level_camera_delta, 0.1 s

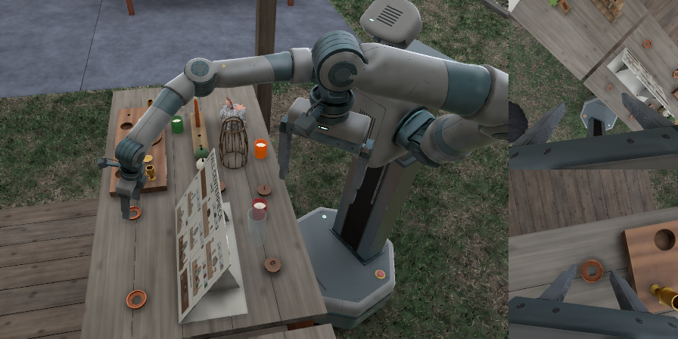R -403 1024 870, -20 98 4, 16 -1 99, 76. L 130 545 526, 1 100 0, -89 1 45, 128. Base. Camera 1065, 1 70 72, 100 -2 0

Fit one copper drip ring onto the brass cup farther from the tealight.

R501501498500500500500 L500500501500500500500 B500500500
